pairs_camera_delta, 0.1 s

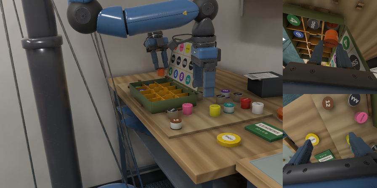R 183 -19 800, 6 95 30, -9 -30 95, 94. L 89 -125 1197, 19 98 -9, 95 -15 29, 34. Base. Camera 376, -6 -95 -31

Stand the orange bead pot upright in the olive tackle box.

R: position x=+0 y=+0 z=+0 | L: position x=+5 y=+20 z=-1 rotation rx=-0.2 ry=-2.4 rz=-0.8 grip=-34 | base forward=+0 left=+0 turn_left=+0.0
